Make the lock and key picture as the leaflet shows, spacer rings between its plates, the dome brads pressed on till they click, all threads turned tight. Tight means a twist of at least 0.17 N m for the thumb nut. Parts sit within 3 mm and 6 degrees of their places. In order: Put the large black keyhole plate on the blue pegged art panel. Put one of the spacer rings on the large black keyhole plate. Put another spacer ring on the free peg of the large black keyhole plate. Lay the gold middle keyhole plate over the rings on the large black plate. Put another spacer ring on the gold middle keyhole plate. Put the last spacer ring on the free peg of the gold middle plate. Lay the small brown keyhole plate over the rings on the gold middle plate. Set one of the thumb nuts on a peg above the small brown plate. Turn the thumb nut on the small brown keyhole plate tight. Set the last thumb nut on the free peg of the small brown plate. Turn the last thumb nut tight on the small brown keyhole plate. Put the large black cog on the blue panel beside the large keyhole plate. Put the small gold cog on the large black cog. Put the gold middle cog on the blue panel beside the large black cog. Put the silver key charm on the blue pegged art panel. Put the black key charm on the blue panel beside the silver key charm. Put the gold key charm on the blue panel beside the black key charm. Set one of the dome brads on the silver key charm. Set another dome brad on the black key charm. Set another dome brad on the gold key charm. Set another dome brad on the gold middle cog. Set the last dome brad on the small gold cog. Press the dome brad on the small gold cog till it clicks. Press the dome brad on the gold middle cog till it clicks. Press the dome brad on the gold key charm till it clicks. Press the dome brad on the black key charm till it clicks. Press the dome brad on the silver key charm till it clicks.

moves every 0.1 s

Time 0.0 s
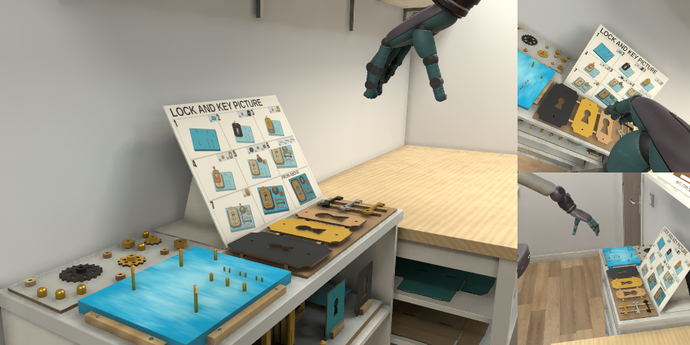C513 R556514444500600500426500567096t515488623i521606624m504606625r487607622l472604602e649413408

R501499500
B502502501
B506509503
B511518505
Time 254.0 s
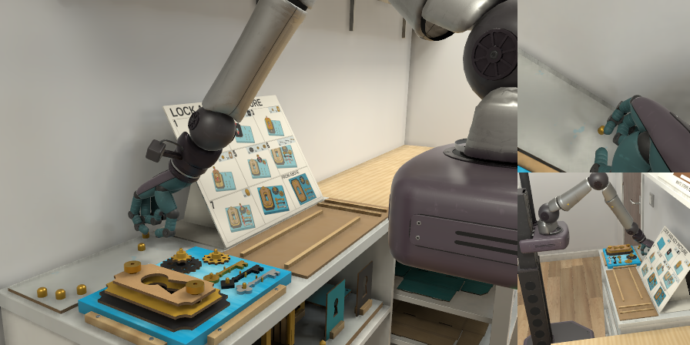C513 R450580459494599490417500556010t517529606i518564608m506543573r490540566l479539559e524456438

R482507516
R487507511
R492507507
hold
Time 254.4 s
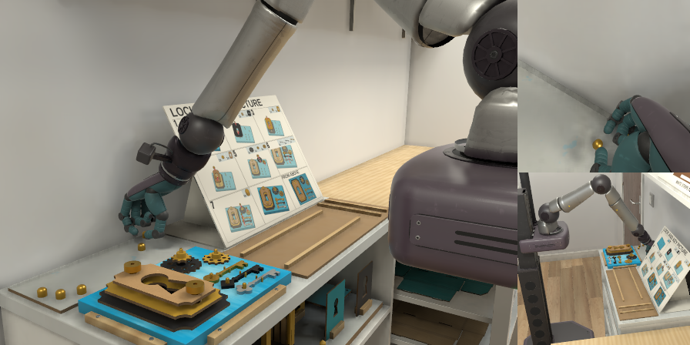C513 R445582464493599488417500555010t517529607i518565608m506543574r490540566l479539560e522461440

hold
R500500500
hold
hold
R501505500
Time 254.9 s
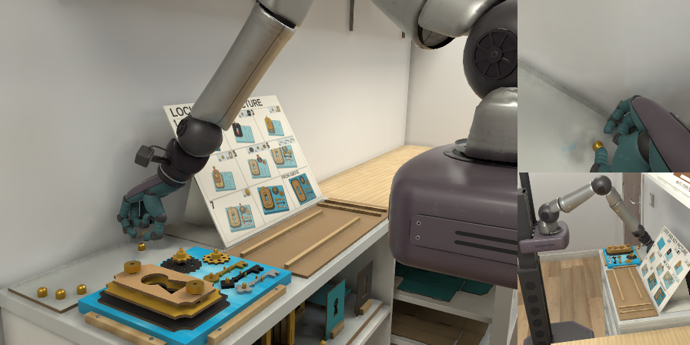C513 R444584465493599489417500555010t517529607i518565608m506543574r490540566l479539560e521461440

R501511501
R501516501
R501516501t500505500i500495500
R501511500
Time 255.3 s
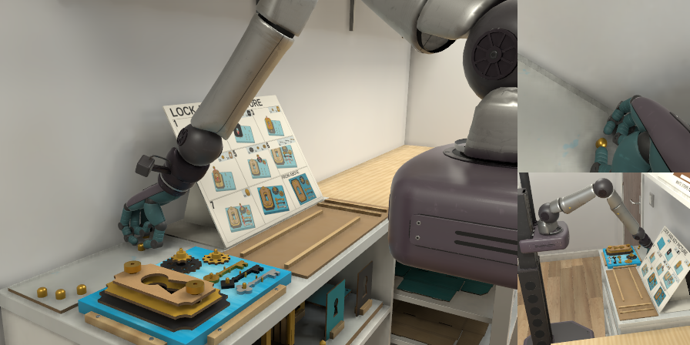C513 R444588465493599489417500555007t517532607i518563608m506543574r490540566l479539560e521465442

Ri500495500
R501502500i501495500
Ri500499500
Rt500498499i500498499m500500499r500500499l500500499
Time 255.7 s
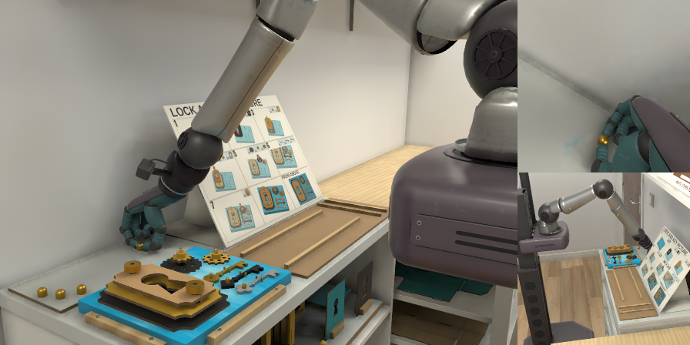C513 R444589465493599489417500555003t517534607i518560608m506543574r490540566l479539560e521466442

Rt501501498i501497498m500500497r500500497l501500497
R501501499
Rt501503499i501496499m500500497r500500497l501500497
R501499499t500503499m500500497r500500497l500500497
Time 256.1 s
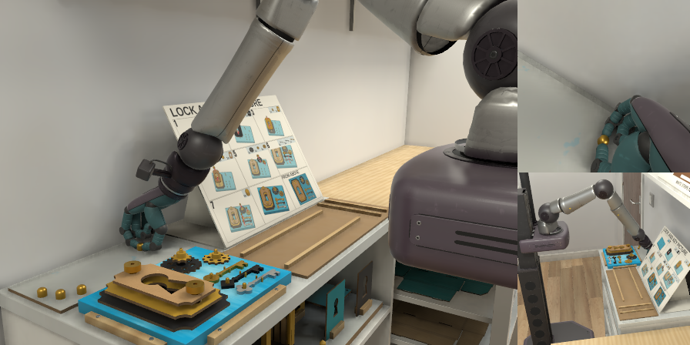C513 R444589465493599489417500555003t518533606i519559607m506543571r490540563l479539557e521466442

R501495499m500500497r500500497
R502490500m500500497r500500497l500501498
R504482503m500500497r500501497l500501498
R509476505500501500500m500500497
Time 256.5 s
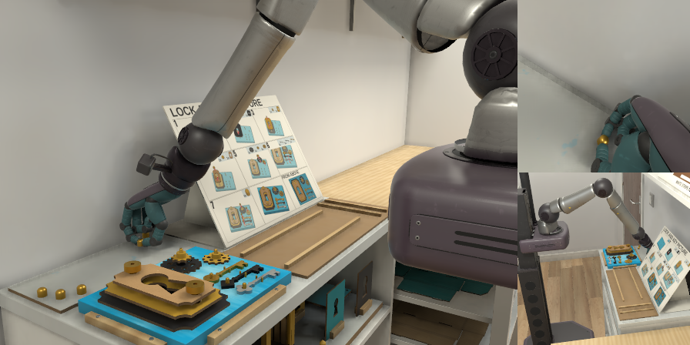C513 R444586465493599489417500555002t518534606i519559608m506543567r490541559l479540553e522464442

R518476500500503500500t500501500i500498499m500501498r499501499l500501499
R527479492500506500500m500501500r500501501l500500501
R538486475500510500500m500500502
R545492460499513500500i500497499e513472489
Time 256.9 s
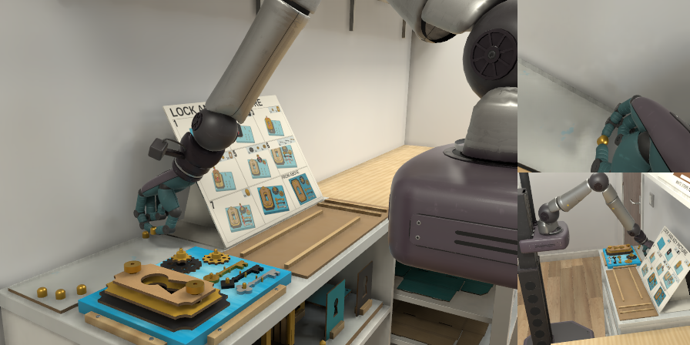C513 R452580462492599489421500561003t518533606i519559608m506544567r490542559l478540554e526456439

R551497450500515500500e511474488
R554500445500516500500e508478488
R555501443500516500500
R555501442500516500500t500502499
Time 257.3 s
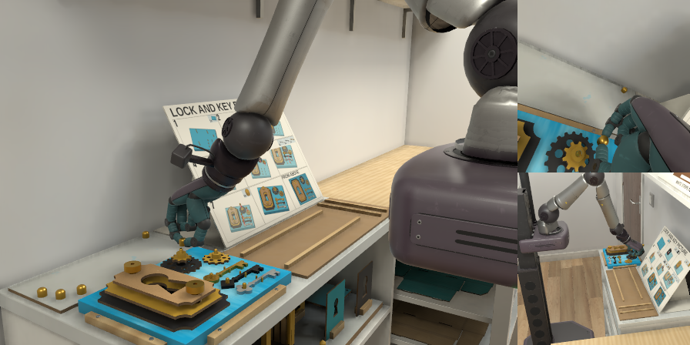C513 R469580445489599491432500574003t518533606i518559608m506544567r490542560l478540554e529449436

R554500442500516499500t500503498i501496498
R554501442500516499500t500504498i501495498m500501499r499500499l500501499
R553501444500516499500m500501498
R551501447500515500500r500500498e485508497
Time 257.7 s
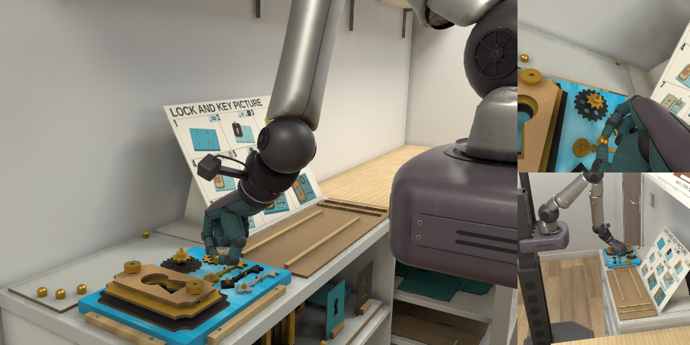C513 R483580429488599492444500583003t518534606i518558608m506544566r490542559l478541553e527447432

R543500456500512500500m500500498l501500499e485511499
R533500466500509500500r500501499e487511500
R520500479500506499500e490508499
R511500489t500503499e495504499
